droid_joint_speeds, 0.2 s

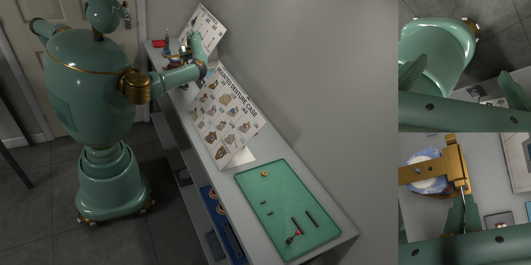R joints 96 13 -84 64 -112 77 -35, 648 8 940, 22 41 -89, 89 -46 0, 5. L joints -17 85 -52 125 -155 33 -23, 113 339 650, -8 -26 -96, 96 24 -15, 110. Torso joints 261. Base. Camera -390 -881 1744, 57 39 -72, 65 -75 11

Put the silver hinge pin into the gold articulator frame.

[0.01, -0.07, 0.00, -0.09, 0.01, 0.00, -0.03, 1.00, 0.00, 0.00, 0.00, 0.00, 0.00, 0.00, 0.00, 0.00, 0.000, 0.000, 0.000, 0.00]
